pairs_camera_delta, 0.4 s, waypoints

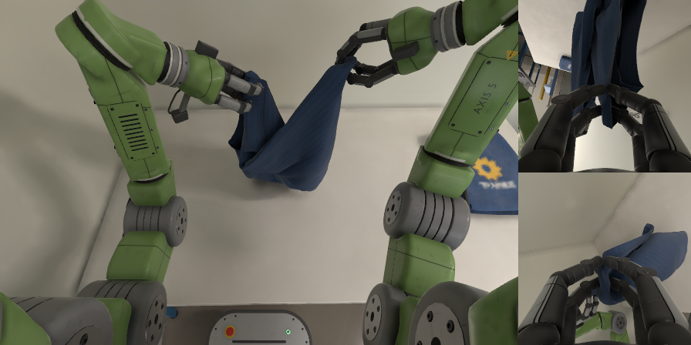R 175 -214 488, -60 -4 80, 50 76 41, 0, tips 19 -9 146, 18 6 144, -18 9 145, -18 -11 146. L -17 -157 491, 70 2 71, -52 -67 54, 0, tips 18 9 144, 18 -5 142, -18 -8 143, -18 9 144. Base. Head 0 56. Camera 745, 0 -56 -83

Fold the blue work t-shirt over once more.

R: position x=+9 y=+1 z=-8 rotation rx=+0.4 ry=+2.4 rz=+5.3 thumb thumb_x=+0 thumb_y=+24 thumb_z=-14 index index_x=+0 index_y=-29 index_z=-20 middle middle_x=+0 middle_y=-34 middle_z=-21 ring ring_x=+0 ring_y=+35 ring_z=-22 | L: position x=-25 y=-7 z=-8 rotation rx=-3.1 ry=-3.0 rz=-7.5 thumb thumb_x=+0 thumb_y=-20 thumb_z=-11 index index_x=+0 index_y=+26 index_z=-15 middle middle_x=+0 middle_y=+29 middle_z=-17 ring ring_x=+0 ring_y=-29 ring_z=-18 | base forward=+0 left=+0 turn_left=+0.0 | head pan=-0.1 tilt=+0.0
